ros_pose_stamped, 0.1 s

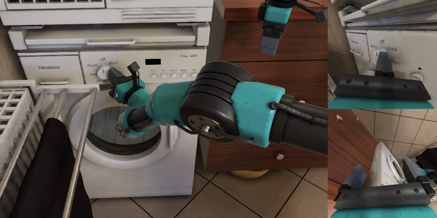R 510 -146 926, 0 0 -100, -15 99 0, 94. L 918 53 777, 95 -24 20, -20 -96 -21, 0. Camera 345 618 1309, 42 -63 -65, -83 -56 0
right_pose: {position: {x: 0.5097, y: -0.1461, z: 0.9260}, orientation: {x: -0.076, y: 0.997, z: 0.000, w: 0.000}}
right_gripper: {position: 0.0940}
left_pose: {position: {x: 0.9181, y: 0.0532, z: 0.7771}, orientation: {x: 0.616, y: -0.143, z: 0.775, w: 0.013}}
left_gripper: {position: 0.0000}

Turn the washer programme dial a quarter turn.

left_pose: {position: {x: 0.9226, y: 0.0522, z: 0.7786}, orientation: {x: 0.614, y: -0.144, z: 0.776, w: 0.012}}
left_gripper: {position: 0.0004}
